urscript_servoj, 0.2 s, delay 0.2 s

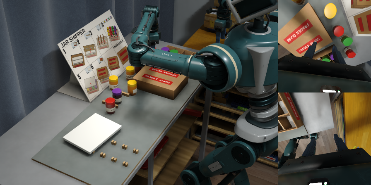R joints 120 66 -121 120 -81 81 35, 383 -290 125, 0 0 -100, 26 -96 0, 60. L joints 87 23 -79 82 86 -98 -61, 516 88 142, 1 -1 -100, 87 -49 1, 52. Torso joints 359. Base. Camera -685 1322 1120, 59 -57 -58, -70 -72 0
servoj([2.0977, 1.1518, -2.1189, 2.0969, -1.4219, 1.4179, 0.6082]) # right
rq_move(116) # right
servoj([1.5242, 0.4022, -1.3864, 1.4359, 1.5010, -1.7165, -1.0582]) # left
rq_move(134) # left
set_torso([0.359])
set_base([0.000, 0.000, 0.0000])

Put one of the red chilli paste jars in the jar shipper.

servoj([2.1082, 1.1518, -2.1130, 2.0962, -1.4118, 1.4301, 0.6070]) # right
servoj([1.5210, 0.7039, -1.3974, 1.6491, 1.5424, -1.7050, -1.1430]) # left
set_torso([0.354])
set_base([0.000, 0.000, -0.0001])
